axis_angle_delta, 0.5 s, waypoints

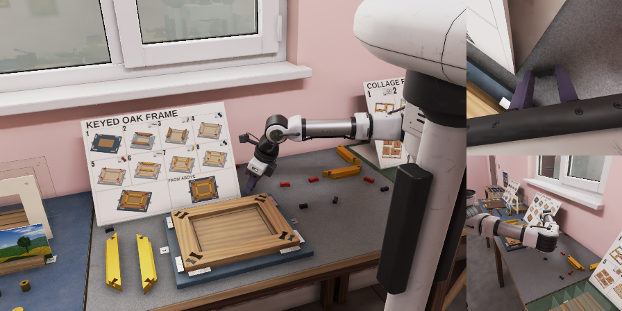R 768 165 20, 27 29 -92, 75 -67 1, 32. Base. Camera -177 466 613, 87 -23 -44, -28 -96 -5

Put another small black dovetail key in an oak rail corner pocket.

position: 0.0 0.0 0.0; gripper: 0.0
base: 0.0 0.0 0.0
